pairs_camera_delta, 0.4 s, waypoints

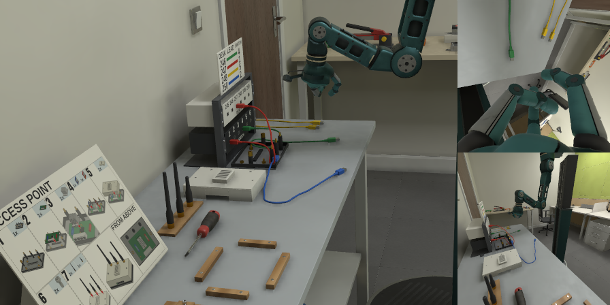R 297 -184 2151, 27 49 83, 42 -83 36, 35, tips 0 30 107, 20 12 153, -20 12 152. Base. Camera 1556, -8 -94 -34

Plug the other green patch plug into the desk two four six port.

position x=+5 y=+40 z=+31 rotation rx=-1.4 ry=+33.2 rz=+2.9 grip=-1 thumb thumb_x=+0 thumb_y=+0 thumb_z=+0 index index_x=+0 index_y=+0 index_z=+0 middle middle_x=-1 middle_y=+0 middle_z=+0 | base forward=+0 left=+0 turn_left=+0.0
